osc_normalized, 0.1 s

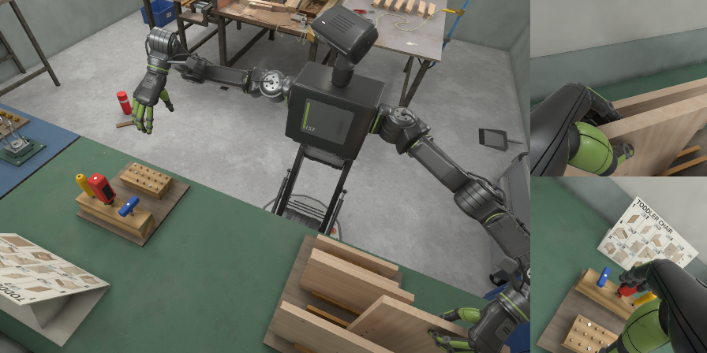R 384 -460 1170, 0 0 -100, 100 0 0, 96, tips 15 -12 123, 21 106 124, 4 106 125, -13 107 122, -28 104 102. L 607 413 1106, 1 -57 -82, -100 -1 -1, 11, tips 16 -31 124, 21 -57 125, 3 -57 125, -13 -57 123, -29 -56 110. Base. Camera 912 110 1778, -59 -23 -77, -42 91 6

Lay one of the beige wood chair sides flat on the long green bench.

[0.000, 0.000, 0.000, 0.000, 0.000, 0.000, -1.00, 0.000, 0.000, 0.000, 0.000, 0.000, 0.000, 0.000, 0.000, 0.000, 0.000, 0.000, 0.000, 0.000, 0.000, 0.000, 0.003, 0.002, 0.000, 0.000, 0.000, 0.000, 1.00, 0.000, 0.000, 0.000, 0.000, 0.000, 0.000, 0.000, 0.000, 0.000, 0.000, 0.000, 0.000, 0.000, 0.000, 0.000, 0.000, 0.000, 0.000]
